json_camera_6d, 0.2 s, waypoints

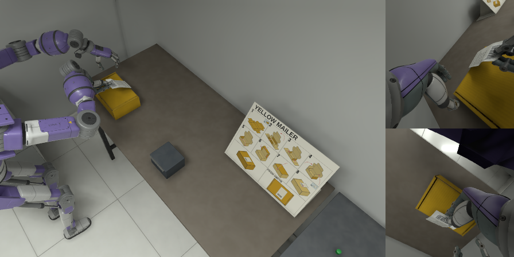R -424 -219 1489, 73 -23 65, -30 74 60, 0, tips 15 39 124, 21 49 125, 4 51 125, -13 47 122. L -448 -332 1584, 8 57 82, -98 20 -4, 61, tips 15 -9 124, 21 -85 125, 4 -85 125, -13 -86 121. Base. Camera 2026, 0 -59 -81
{"right": {"position": [-0.424, -0.219, 1.489], "rotation": [0.618, 0.634, -0.464, -0.303, 0.737, 0.604], "gripper": 0.000, "thumb": [0.015, 0.039, 0.124], "index": [0.021, 0.049, 0.125], "middle": [0.004, 0.051, 0.125], "ring": [-0.013, 0.047, 0.122]}, "left": {"position": [-0.448, -0.332, 1.584], "rotation": [0.186, 0.797, -0.575, -0.979, 0.199, -0.040], "gripper": 0.061, "thumb": [0.015, -0.009, 0.124], "index": [0.021, -0.085, 0.125], "middle": [0.004, -0.085, 0.125], "ring": [-0.013, -0.086, 0.121]}, "base": [0.000, 0.000, 0.000]}

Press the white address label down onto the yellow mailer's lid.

{"right": {"position": [-0.424, -0.219, 1.489], "rotation": [0.620, 0.634, -0.461, -0.303, 0.736, 0.605], "gripper": 0.000, "thumb": [0.017, 0.058, 0.117], "index": [0.020, 0.040, 0.121], "middle": [0.004, 0.047, 0.123], "ring": [-0.013, 0.046, 0.122]}, "left": {"position": [-0.448, -0.332, 1.584], "rotation": [0.186, 0.797, -0.575, -0.979, 0.199, -0.040], "gripper": 0.061, "thumb": [0.015, -0.009, 0.124], "index": [0.022, -0.084, 0.125], "middle": [0.004, -0.084, 0.126], "ring": [-0.013, -0.086, 0.121]}, "base": [0.000, 0.000, 0.000]}
